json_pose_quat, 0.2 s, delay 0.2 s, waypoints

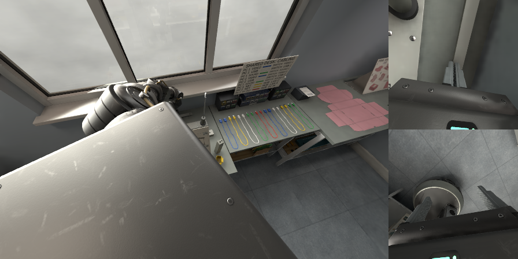R 59 -402 653, 0 0 -100, -71 -71 0, 110. L 310 708 776, -17 28 -94, 34 92 21, 3. Base. Head 55 57. Camera 90 55 1610, 32 45 -83, 82 -58 0
{"right": {"position": [0.059, -0.402, 0.653], "rotation": [0.001, 0.924, -0.382, -0.001], "gripper": 0.110}, "left": {"position": [0.310, 0.708, 0.776], "rotation": [0.110, -0.161, -0.972, -0.127], "gripper": 0.003}, "base": [0.000, 0.000, 0.000], "head": [0.958, 0.988]}

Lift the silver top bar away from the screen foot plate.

{"right": {"position": [0.060, -0.401, 0.654], "rotation": [0.003, 0.925, -0.380, -0.001]}, "left": {"position": [0.309, 0.707, 0.779], "rotation": [0.108, -0.157, -0.974, -0.125], "gripper": 0.000}}
